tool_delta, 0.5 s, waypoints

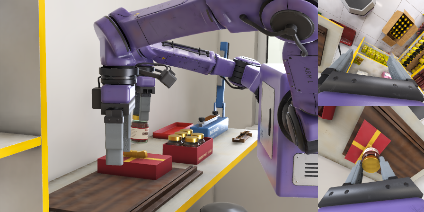R -54 259 1619, -5 100 -2, 39 0 -92, 46. L -70 215 934, 0 100 0, -7 0 -100, 94. Base. Camera 1290, 0 14 99, 100 -1 0

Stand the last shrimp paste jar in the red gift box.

R685390490500497500490 L500500500500500500500 B500500500
